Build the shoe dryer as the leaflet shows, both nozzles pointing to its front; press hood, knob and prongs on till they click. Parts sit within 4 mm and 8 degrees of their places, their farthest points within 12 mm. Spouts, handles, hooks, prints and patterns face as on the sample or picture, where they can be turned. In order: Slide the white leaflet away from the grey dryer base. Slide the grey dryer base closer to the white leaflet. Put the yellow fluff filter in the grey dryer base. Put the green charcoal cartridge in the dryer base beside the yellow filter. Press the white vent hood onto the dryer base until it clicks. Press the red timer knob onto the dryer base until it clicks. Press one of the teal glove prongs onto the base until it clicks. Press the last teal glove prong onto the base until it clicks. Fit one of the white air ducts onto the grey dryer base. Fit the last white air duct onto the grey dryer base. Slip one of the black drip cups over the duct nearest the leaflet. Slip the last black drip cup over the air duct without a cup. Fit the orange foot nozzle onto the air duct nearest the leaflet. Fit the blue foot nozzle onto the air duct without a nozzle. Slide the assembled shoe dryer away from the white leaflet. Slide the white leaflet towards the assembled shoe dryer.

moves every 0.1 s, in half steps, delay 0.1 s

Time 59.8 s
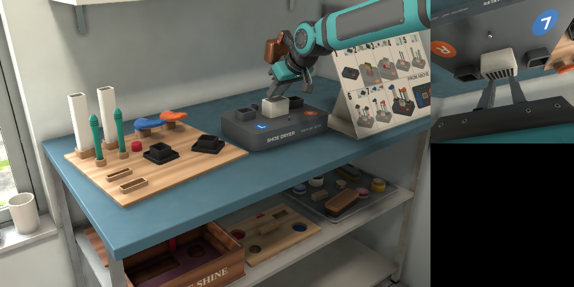C525 R541583526468577555414500449025

R500510500
R500514500
R499520502498500499500
R498528503497500498500
R497534505495500497500
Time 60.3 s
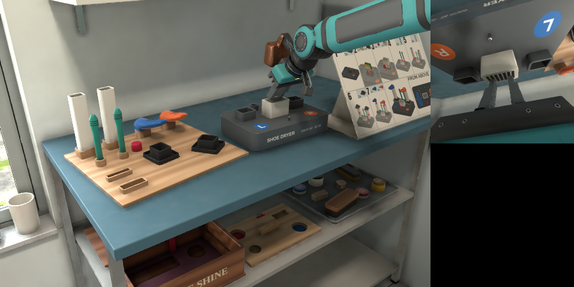C525 R540584526467576556414500449025

R497540505
R496542507495500497500
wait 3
R498524503497500498500
R499504497498500499500
R499474490500500500500
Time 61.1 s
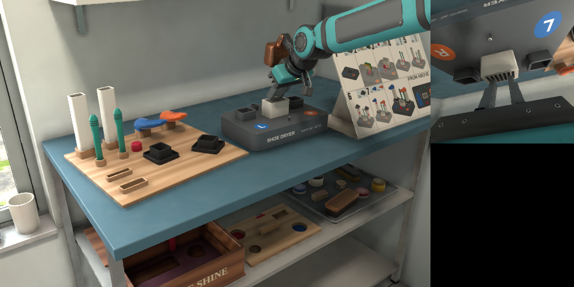C525 R540585526468577555414500449025

R491446476502498501500
R460434458502496501500
R424438439502492504500
R393464434502492504500
R373486432502490504515
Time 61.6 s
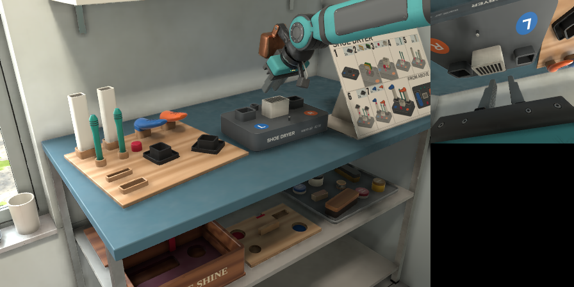C525 R532576519465576555415500447025

R365502433502490504500
R363510432502488504500
R363516432502488504500
R363520434502488504500
R363522434501488506500
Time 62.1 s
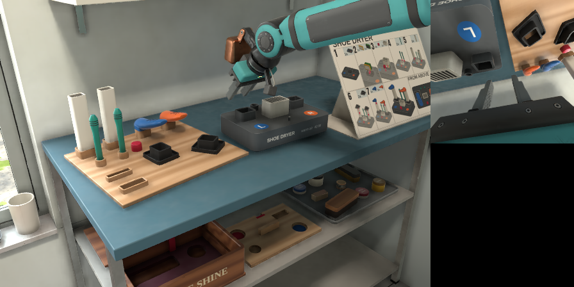C525 R509578508461574554418499442040

R362522435501488506500
R363524433501490506500
R363526436502490504500
R364528437502490504500
R364530440502488504500
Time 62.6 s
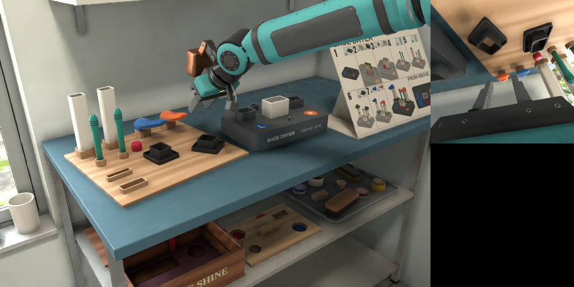C525 R483582496456573552422498437040

R362534444502488504500
R364538450502490504500
R370546466502492504500
R383552484502492504500
R408552506
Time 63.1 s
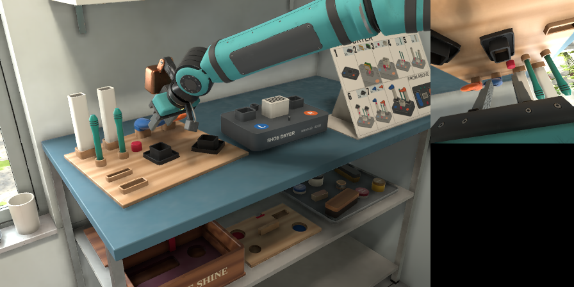C525 R457590487451571551426498432040

R436548522
R461538527
R479526522499500501500
R490516513
hold
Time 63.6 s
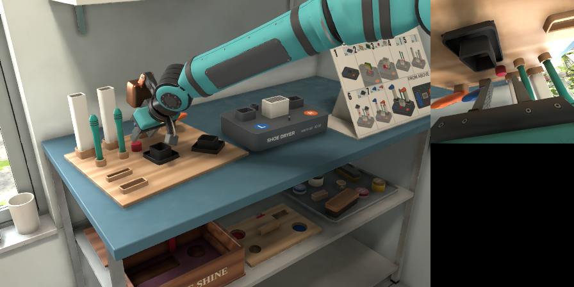C525 R446598491450571550428497431040

hold
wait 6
R504496501
hold
hold
hold
